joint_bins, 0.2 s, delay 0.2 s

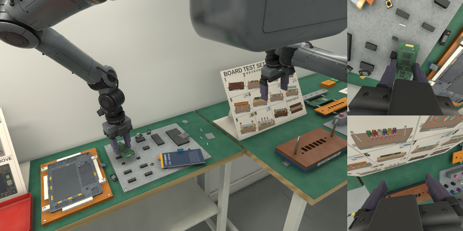R joints -35 10 8 135 3 -100 -1, 238 -351 175, 1 -20 -98, -4 -98 20, 94. L joints 72 42 -124 93 -43 -16 -29, 386 277 46, 1 0 -100, -22 98 -1, 42. Torso joints 598. Base. Camera -362 405 587, 78 -38 -49, -46 -89 -6

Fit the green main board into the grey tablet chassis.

128 128 128 127 128 129 128 255 120 150 135 123 134 133 86 102 129 128 128 128
